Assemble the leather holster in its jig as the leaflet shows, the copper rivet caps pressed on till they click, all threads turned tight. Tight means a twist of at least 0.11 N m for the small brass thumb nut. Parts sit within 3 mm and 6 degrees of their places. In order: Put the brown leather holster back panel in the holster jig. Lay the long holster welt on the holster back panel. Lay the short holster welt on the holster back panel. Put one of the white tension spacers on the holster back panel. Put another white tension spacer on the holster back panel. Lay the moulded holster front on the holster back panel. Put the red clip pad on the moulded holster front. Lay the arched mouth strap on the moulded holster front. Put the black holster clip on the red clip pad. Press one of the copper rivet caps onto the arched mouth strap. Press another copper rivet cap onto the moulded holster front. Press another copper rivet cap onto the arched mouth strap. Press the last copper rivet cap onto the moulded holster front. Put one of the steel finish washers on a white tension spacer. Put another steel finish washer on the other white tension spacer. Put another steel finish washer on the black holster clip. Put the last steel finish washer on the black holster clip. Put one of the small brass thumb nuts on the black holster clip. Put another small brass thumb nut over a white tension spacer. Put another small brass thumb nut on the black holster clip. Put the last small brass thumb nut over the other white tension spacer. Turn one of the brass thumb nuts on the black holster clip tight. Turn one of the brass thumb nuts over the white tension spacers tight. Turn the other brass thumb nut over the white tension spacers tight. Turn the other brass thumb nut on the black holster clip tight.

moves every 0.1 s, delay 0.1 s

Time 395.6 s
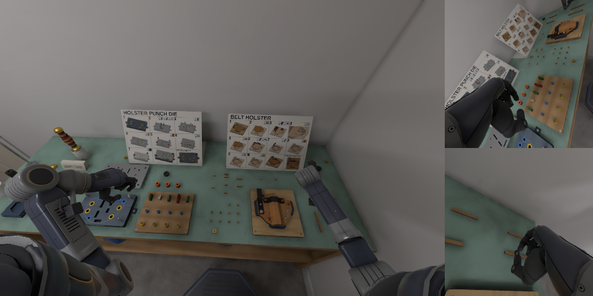C548 R598680324500600500596500471003t518533607i519558608m507545564r490543556l478541551e588629256 L414639318500600500434500425010t517471607i518435608m506456574r490460566l478461559e429637256 E503548

R447500505500479501500e492504504
R448499505500479500500e492502507
R447499504500479500500e492501510
R447499504500478501500e492500512
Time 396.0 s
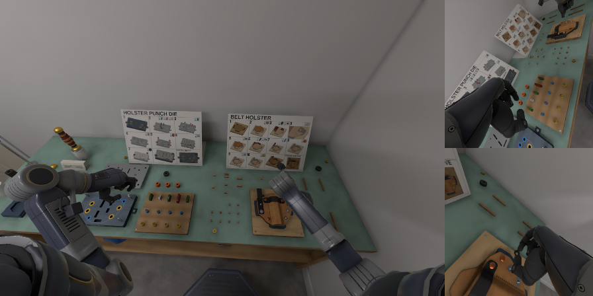C548 R575680327500600500600500504003t518533607i519558608m507545563r490543556l478541551e584631257 L414639318500600500434500425010t517471607i518435608m506456574r490460566l478461559e429637256 E503548

R448500505500479501500t501505498e492500515
R452501504500480500500t500504498i500496497m500500501e492499517
R458504503500481500500r500500501e492499515
R472510502501488501500t501505497i501495497e493500509
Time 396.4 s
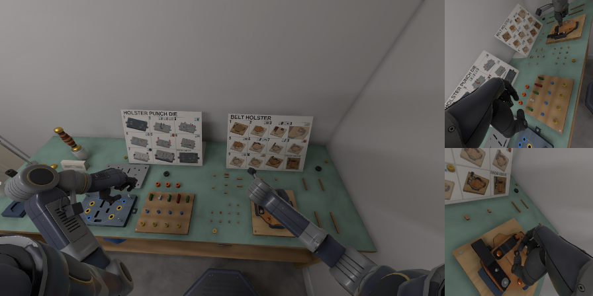C548 R552680329501600500593500536003t518533607i518558608m507545563r490543556l478541551e581631264 L414639318500600500434500425010t517471607i518435608m506456574r490460566l478461559e429637256 E503548

R486515501501495501500t501504498i501496498
R496511500m500500501l501500501
R500503499t500504498
Rr500499501
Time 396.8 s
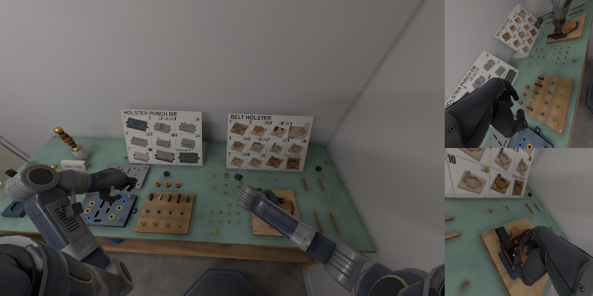C548 R543685330500600500589500546003t518533607i519558608m507545564r490543557l478541551e578631266 L414639318500600500434500425010t517471607i518435608m506456574r490460566l478461559e429637256 E503548

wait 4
R501500499
hold
hold
hold
R501501498
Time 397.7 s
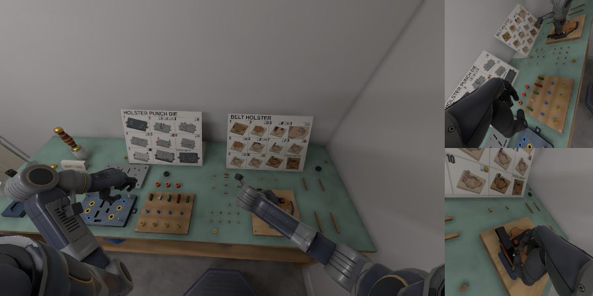C548 R543685330500600500589500546003t518533607i519558608m507545564r490542558l479541552e578631265 L414639318500600500434500425010t517471607i518435608m506456574r490460566l478461559e429637256 E503548

R501502498
hold
R500501499
R500502499
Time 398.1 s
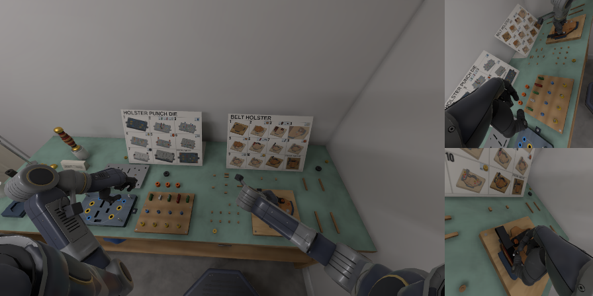C548 R543686330500600500589500546003t518533607i519558608m507545564r490542558l479541552e578631265 L414639318500600500434500425010t517471607i518435608m506456574r490460566l478461559e429637256 E503548

R500502499
R501502499
hold
hold
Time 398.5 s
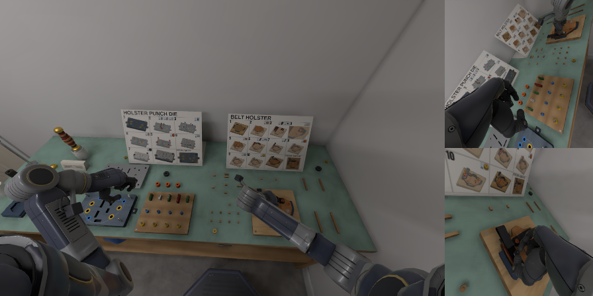C548 R543687330500600500589500546003t518533607i519558608m507545564r490542558l479541552e578631265 L414639318500600500434500425010t517471607i518435608m506456574r490460566l478461559e429637256 E503548

R500500499
hold
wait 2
R501500499
R501501499
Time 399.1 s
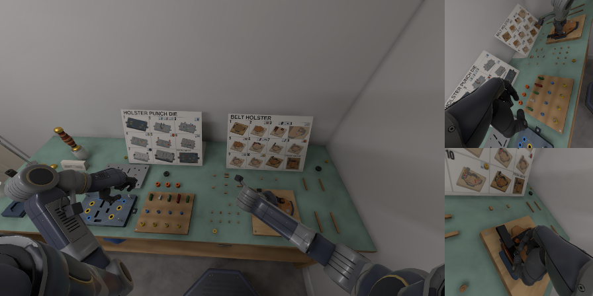C548 R543687330500600500589500546003t518533607i519558608m507545564r490542558l479541552e578631265 L414639318500600500434500425010t517471607i518435608m506456574r490460566l478461559e429637256 E503548

R500502499
R500502499
R501502499
R501502499
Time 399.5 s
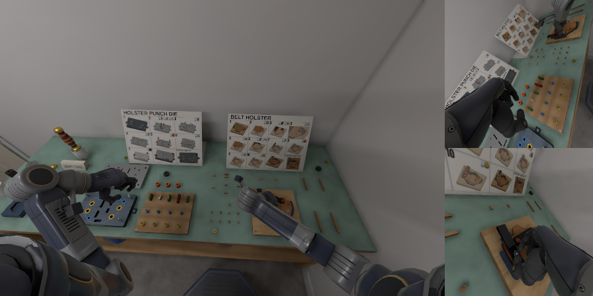C548 R543688330500600500589500546003t518533607i519558608m507545564r490542558l479541552e578631265 L414639318500600500434500425010t517471607i518435608m506456574r490460566l478461559e429637256 E503548

hold
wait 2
Rt500502499i500498499
Rt499500500i500499500
Rt500498500i500502500
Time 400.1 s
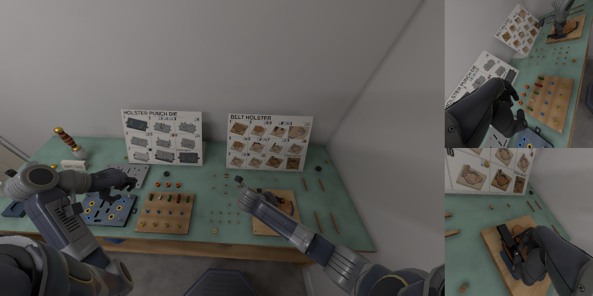C548 R543689330500600500589500546003t518533607i519558608m507545564r490542558l479541552e578632265 L414639318500600500434500425010t517471607i518435608m506456574r490460566l478461559e429637256 E503548

Rt500496501i500503500
Rt500495501i499506500m500500502r500500501l500499501
Rt500498500i499505500m500499505r500498503l500500503
Rm500499507r500497504l500499503
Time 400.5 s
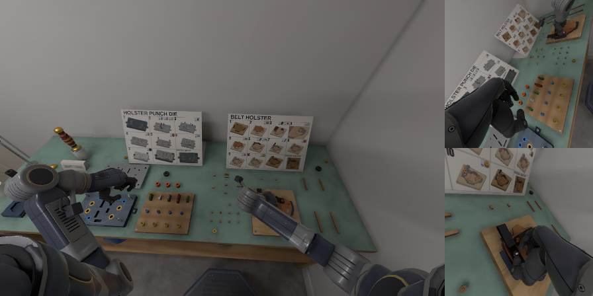C548 R543689330500600500589500546008t518529607i518561608m507545565r490542558l479541552e578632265 L414639318500600500434500425010t517471607i518435608m506456574r490460566l478461559e429637256 E503548

Rr500498504
Rt500500499m499500504l500499502
Rm499500503r500500502
R500496499r500500502l500500502
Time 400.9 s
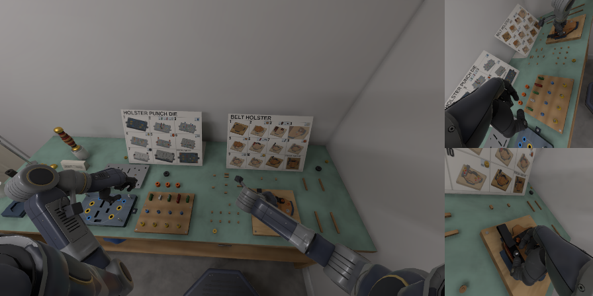C548 R543689330500600500589500546010t518529607i518565608m507543572r490539563l478540556e578632265 L414639318500600500434500425010t517471607i518435608m506456574r490460566l478461559e429637256 E503548

R500491499m500500501
R500484498t499496500i499504500l500500502
R498478497r500501501
R487480493500495500500r500501501e501497506
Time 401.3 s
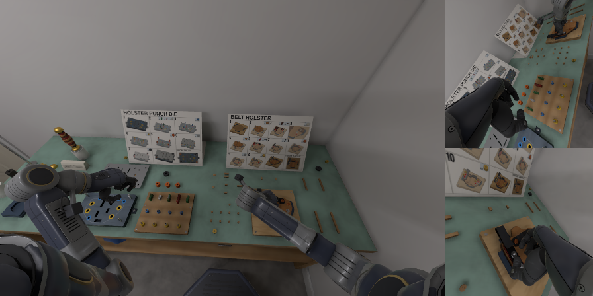C548 R543685329500600500589500546011t517528606i517566608m506543574r490539565l478540558e578631265 L414639318500600500434500425010t517471607i518435608m506456574r490460566l478461559e429637256 E503548

R471489486500486500500e499498505
R461496480500480500500l501499501e497500503
R457499478500478500500
R457500478500478500500
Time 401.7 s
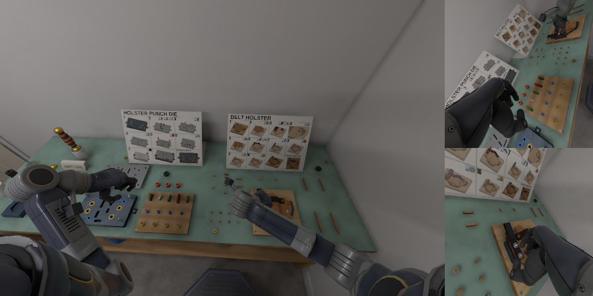C548 R530679323500600500576500565016t517525606i517569608m506543574r490540566l479539559e577631267 L414639318500600500434500425010t517471607i518435608m506456574r490460566l478461559e429637256 E503548

R457501478500479500500
R457501479500479500500e488500511
R457500479500479500500e487499513
R458500479500479501500
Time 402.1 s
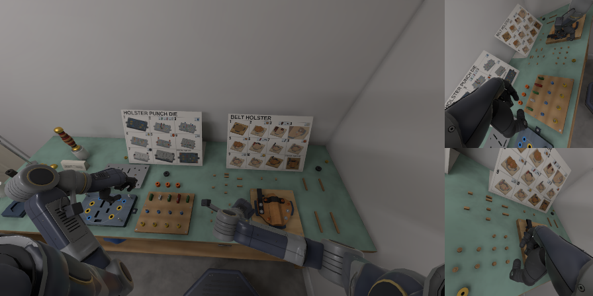C548 R513679315500600500554500584016t517525606i517569608m506543574r490540566l479539560e573631270 L414639318500600500434500425010t517471607i518435608m506456574r490460566l478461559e429637256 E503548

R460500480500480501500
R467500483500484500500
R476500487500488500500
R486500492500492501500
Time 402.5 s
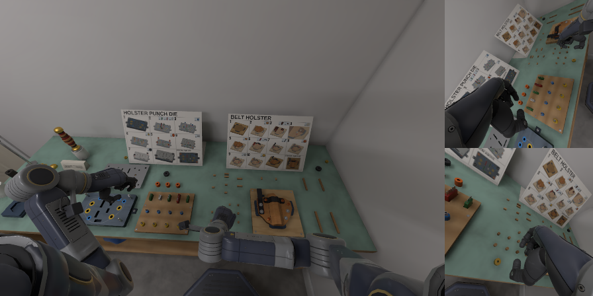C548 R495680306501600500527500596016t517525606i517569608m506543574r490540566l479539560e566632273 L414639318500600500434500425010t517471607i518435608m506456574r490460566l478461559e429637256 E503548

hold
R500499499
R501499499
hold
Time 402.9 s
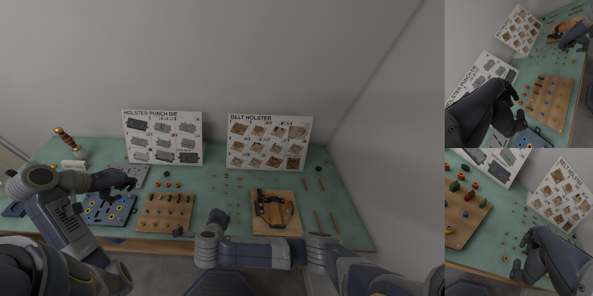C548 R491680305500600500520500598016t517525606i517569608m506543574r490540566l479539560e564632274 L414639318500600500434500425010t517471607i518435608m506456574r490460566l478461559e429637256 E503548

hold
R501511499e501499501
R501522499e501500499
R501528499e500502496
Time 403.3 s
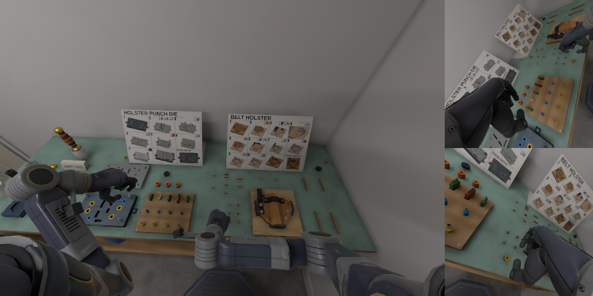C548 R491683304500600500521500598016t517525606i517569608m506543574r490540566l479539560e565632274 L414639318500600500434500425010t517471607i518435608m506456574r490460566l478461559e429637256 E503548

R501529498e499503495
R501524498e498502496
R501518499
R501512499
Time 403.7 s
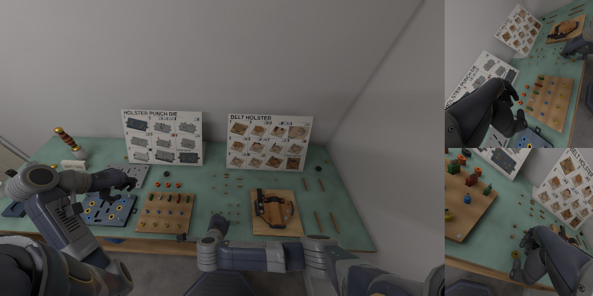C548 R492695304500600500521500598016t517525606i517569608m506543574r490540566l479539560e564633272 L414639318500600500434500425010t517471607i518435608m506456574r490460566l478461559e429637256 E503548

R501507499
R500503499
hold
hold
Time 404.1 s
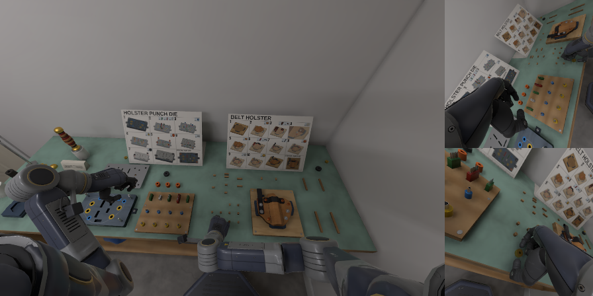C548 R491698304500600500521500598016t517525606i517569608m506543574r490540566l479539560e563633272 L414639318500600500434500425010t517471607i518435608m506456574r490460566l478461559e429637256 E503548

Rt501504500i501495500
Rt501505500
Ri501495500
Ri500495500
Rt500501500i500495500
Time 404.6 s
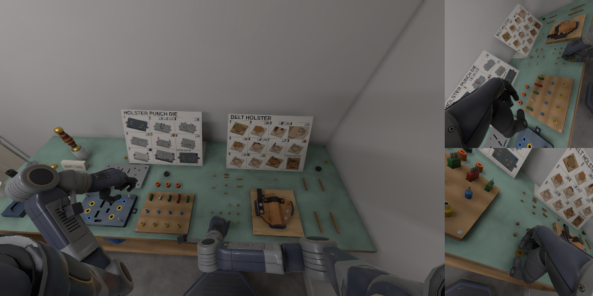C548 R491698304500600500521500598009t518529606i518564608m506543574r490540566l479539560e563633272 L414639318500600500434500425010t517471607i518435608m506456574r490460566l478461559e429637256 E503548

Rt500502500i501495500
Rt500503500i501494499
R501500499t500500499i500499499
Rt500502499i500497498m500500499r500500499l500500499
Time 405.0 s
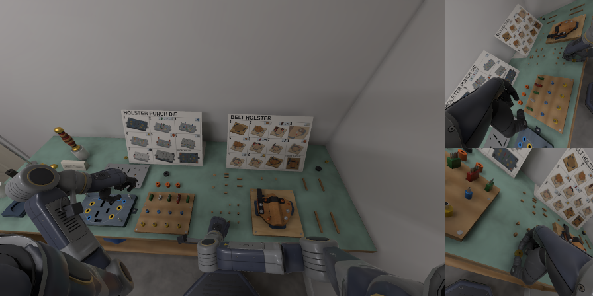C548 R491698304500600500521500598005t518531607i518559609m506543574r490540566l479539560e563633272 L414639318500600500434500425010t517471607i518435608m506456574r490460566l478461559e429637256 E503548

Rt501505498i501495497m500500497r500500497l500500497
Rt501505498i501494497l501500497
Rt500506498i501493497m500500497r500500497
Rm500500497r500500497l501501497
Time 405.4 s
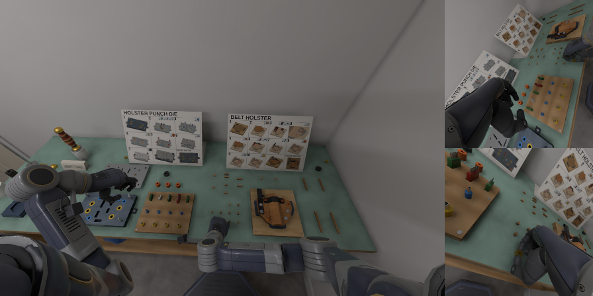C548 R491698304500600500521500598004t518532606i518559608m506543571r490540563l479539557e563633272 L414639318500600500434500425010t517471607i518435608m506456574r490460566l478461559e429637256 E503548

Rm500500497
R501499500m500500497r500500497l500500498
R501496500m500500497r500500497l500500498
R501493499
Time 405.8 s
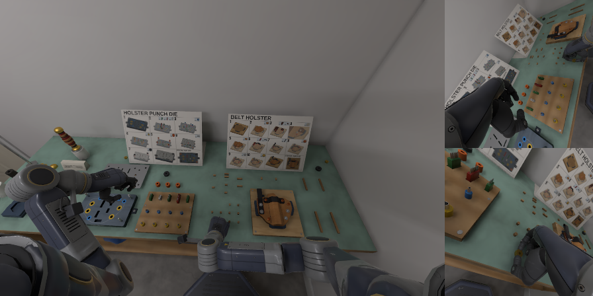C548 R491698304500600500521500598004t518532607i518560609m506543568r490540560l479540554e564633272 L414639319500600500434500425010t517471607i518435608m506456574r490460566l478461559e429637256 E503548

R501490499t500505497m500500497r500501498l500501498
R501488499
R501480499
R501471499m500501499r499501499l500501499e502497507
